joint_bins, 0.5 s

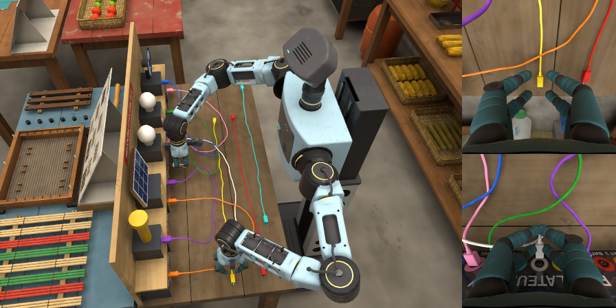R joints 69 31 -79 93 72 -90 -32, 482 -106 48, 0 0 -100, -2 100 0, 0, tips 18 -4 129, 19 5 130, -19 12 130, -19 -11 131. L joints 94 93 -109 132 79 -79 41, 331 341 68, 0 0 -100, -100 -2 0, 21, tips 19 19 131, 19 -19 131, -19 -19 131, -19 19 131. Torso joints 655. Base. Camera 372 789 1229, -6 -61 -79, -100 10 0

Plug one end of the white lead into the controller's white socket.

133 121 125 109 131 132 118 0 128 128 128 128 128 128 128 128 128 128 128 128 128 127 128 127 128 129 128 49 128 128 128 128 128 128 128 128 128 128 128 128 129 128 128 128
